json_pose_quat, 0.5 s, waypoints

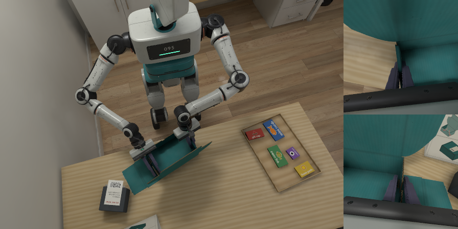R 622 -184 27, 74 30 -60, 37 -93 0, 20. L 521 30 34, 32 13 -94, 37 -93 0, 8. Base. Camera 865 -61 1174, -43 1 -90, 18 98 -7
{"right": {"position": [0.622, -0.184, 0.027], "rotation": [0.084, -0.879, -0.170, -0.438], "gripper": 0.020}, "left": {"position": [0.521, 0.030, 0.034], "rotation": [0.033, -0.967, -0.188, -0.171], "gripper": 0.008}, "base": [0.000, 0.000, 0.000]}

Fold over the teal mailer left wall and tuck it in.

{"right": {"position": [0.603, -0.190, 0.067], "rotation": [0.086, -0.878, -0.170, -0.438]}, "left": {"position": [0.522, 0.030, 0.032], "rotation": [0.035, -0.967, -0.188, -0.171], "gripper": 0.000}}
